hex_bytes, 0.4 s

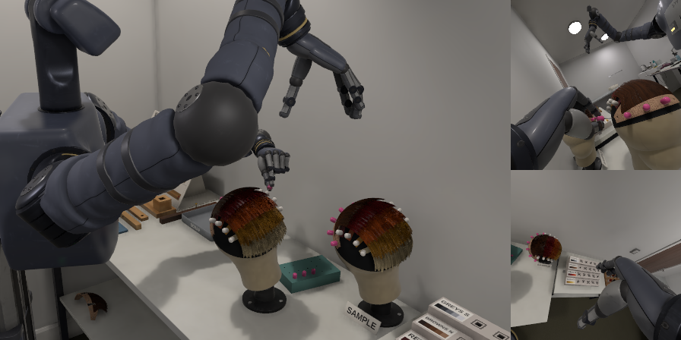R 115 231 896, 0 100 0, 98 0 21, 96, tips 15 -12 123, 21 106 124, 4 106 125, -13 107 122, -28 104 102. L 59 550 1334, 9 66 -74, -26 74 62, 0, tips 15 -36 125, 17 -57 126, 7 -45 63, -10 -43 56, -22 -42 51. Base. Camera 849, 1 36 93, 100 -3 0

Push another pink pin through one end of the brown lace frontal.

8008008008008008000008008008008008008008008008008008008008008008008137F780F82780A7F3FEC800800800800800800800800800800800800800800800800800800
